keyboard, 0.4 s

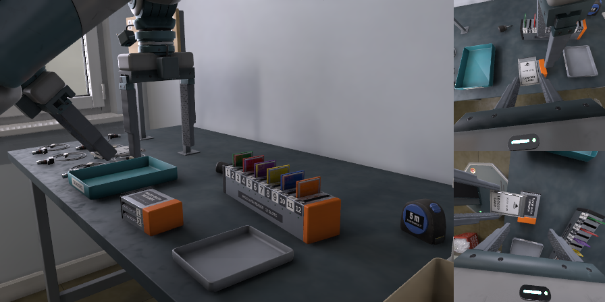R -123 163 725, 0 100 0, 76 0 65, 105. L -235 164 708, 47 79 39, 64 1 -77, 53. Camera 329, -1 24 97, 100 3 0

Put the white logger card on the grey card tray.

R> d30 r26 w25 L> d79 f7 s50 e5 x10
